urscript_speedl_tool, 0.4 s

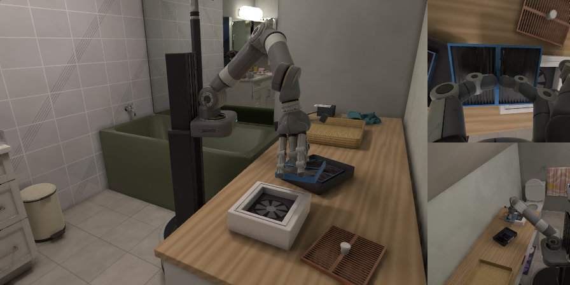R 268 363 804, 16 95 -26, -54 -13 -83, 1, tips 0 -14 157, 30 110 168, 0 9 160, -30 111 168. Base. Camera 509, -1 33 95, 100 3 0

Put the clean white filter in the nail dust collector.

speedl(in_tool([-0.070, 0.191, 0.017, -0.02, 0.02, 0.01]), a=5)
rq_move(255)
set_thumb([0.000, 0.000, 0.000])
set_index([0.000, 0.000, 0.000])
set_middle([0.000, 0.000, 0.000])
set_ring([0.000, 0.000, 0.000])
set_base([0.000, 0.000, 0.000])
